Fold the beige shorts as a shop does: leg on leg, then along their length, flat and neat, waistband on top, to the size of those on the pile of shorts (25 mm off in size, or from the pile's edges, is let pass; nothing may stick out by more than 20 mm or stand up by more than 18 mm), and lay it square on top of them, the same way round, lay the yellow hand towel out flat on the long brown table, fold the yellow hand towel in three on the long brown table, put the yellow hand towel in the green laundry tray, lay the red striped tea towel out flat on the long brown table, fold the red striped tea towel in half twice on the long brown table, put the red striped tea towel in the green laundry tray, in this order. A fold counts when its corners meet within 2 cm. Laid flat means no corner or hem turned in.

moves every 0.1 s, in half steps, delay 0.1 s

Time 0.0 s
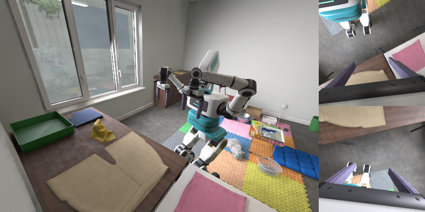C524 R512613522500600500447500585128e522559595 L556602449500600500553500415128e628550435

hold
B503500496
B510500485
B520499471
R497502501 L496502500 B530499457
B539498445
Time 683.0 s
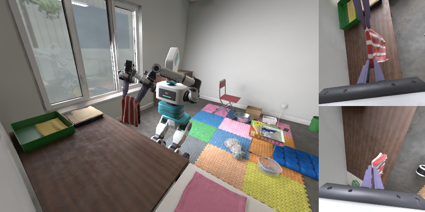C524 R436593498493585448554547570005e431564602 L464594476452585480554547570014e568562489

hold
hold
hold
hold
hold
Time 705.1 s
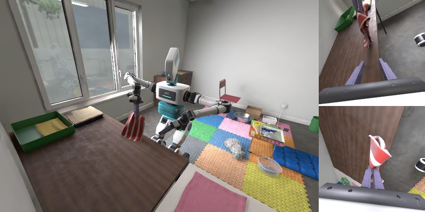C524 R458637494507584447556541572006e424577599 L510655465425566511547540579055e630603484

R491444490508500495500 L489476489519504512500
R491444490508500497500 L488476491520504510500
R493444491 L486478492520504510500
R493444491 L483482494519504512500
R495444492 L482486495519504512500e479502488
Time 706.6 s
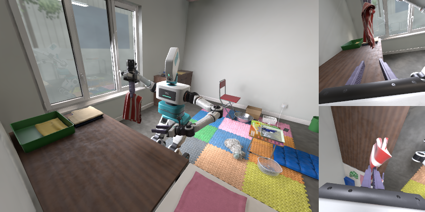C524 R453589488509586450557537573006e437563590 L496641460414525545548506587055e612610474

R499444497494500504500 L482492497516502508500
R498466499 L487494499509502505500
hold
R501500498 L500500500
hold
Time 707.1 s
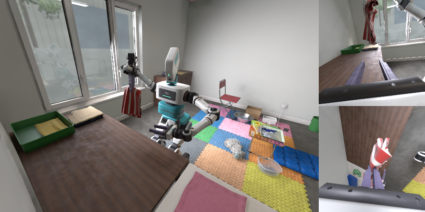C524 R453578487507585447556540573006e442559588 L492639460414514549550500587055e607613473

hold
hold
hold
hold
hold
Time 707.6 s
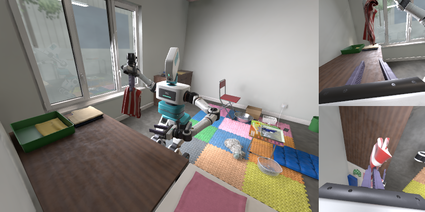C524 R453578487507585447556541572006e442559588 L492639460414514549549500587055e607613473

hold
hold
hold
hold
hold
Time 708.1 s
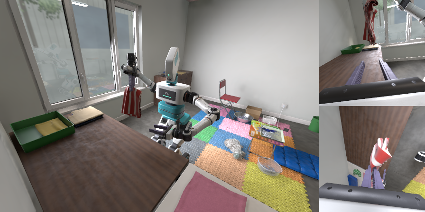C524 R453578487507585447556541572006e442559588 L492639460414514549549500587055e607613473

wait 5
L517484506497496490500
L535468516491490479500
R501498503 L543460517488488476500
L541462516490490477500
L541464516490490477500
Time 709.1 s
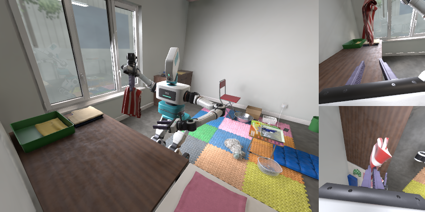C524 R453578487507585447556541572006e442559588 L500632462414529541543499590055e618606477

L537466514489492479500
L524478509494496487500
L507494503
hold
L500500500500500500500
